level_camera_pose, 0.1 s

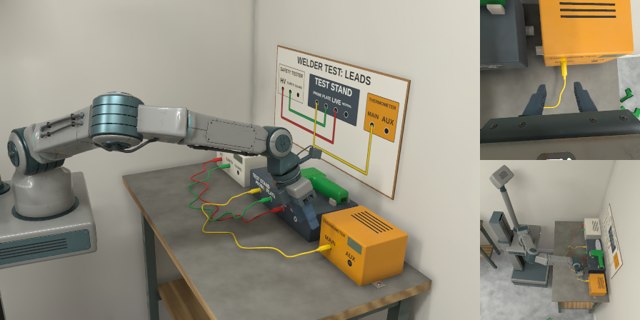R 171 565 1046, 41 91 4, 44 -16 -89, 47. Base. Camera 1482, 0 36 93, 100 -1 0
R543641511541591504544484411047 B500500500

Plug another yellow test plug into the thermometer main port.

R532633514540591508544488411065
